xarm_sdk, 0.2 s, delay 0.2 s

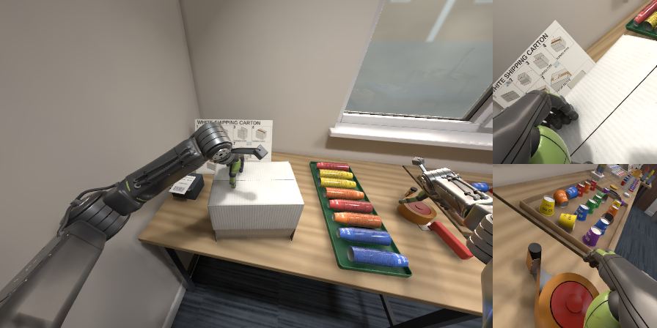R 485 -759 70, 23 -2 -97, -10 -99 0, 96, tips 15 -34 109, 21 127 109, 3 128 111, -12 128 107, -30 123 86. L 519 -10 247, 2 0 -100, -96 30 -2, 62, tips 15 -8 124, 20 -84 125, 4 -86 125, -13 -86 122, -28 -88 109. Base. Head -5 38. Camera 107 -10 619, 79 -6 -61, -8 -100 0
right.set_servo_cartesian([484.9, -759.0, 70.0, -179.8, -13.2, -5.8])
right.set_gripper_position(850)
right.move_thumb(15.2, -33.9, 108.7)
right.move_index(20.7, 126.9, 109.2)
right.move_middle(3.5, 127.7, 111.3)
right.move_ring(-12.3, 127.8, 107.3)
right.move_little(-30.0, 122.9, 86.0)
left.set_servo_cartesian([519.5, -10.2, 246.9, -179.1, 0.2, -107.2])
left.set_gripper_position(549)
left.move_thumb(15.3, -8.3, 124.0)
left.move_index(20.4, -84.5, 125.2)
left.move_middle(4.2, -86.1, 125.2)
left.move_ring(-12.8, -85.6, 121.7)
left.move_little(-27.5, -87.8, 109.0)
base.move(0.0, 0.0, 0.0)
head.move(-4.7, 37.8)

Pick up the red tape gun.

right.set_servo_cartesian([485.7, -759.7, 34.3, -179.8, -13.2, -6.1])
right.move_thumb(15.4, -33.7, 108.9)
right.move_index(21.3, 127.3, 109.4)
right.move_middle(4.0, 127.9, 111.5)
right.move_ring(-12.3, 128.0, 107.2)
right.move_little(-29.9, 122.7, 86.7)
left.set_servo_cartesian([518.5, -10.1, 235.7, -180.6, 0.0, -107.3])
left.set_gripper_position(416)
left.move_thumb(16.2, -11.3, 123.5)
left.move_index(20.9, -85.3, 125.2)
left.move_middle(4.7, -83.5, 126.9)
left.move_ring(-12.8, -85.8, 121.7)
left.move_little(-27.5, -87.1, 109.0)
head.move(-4.8, 37.8)
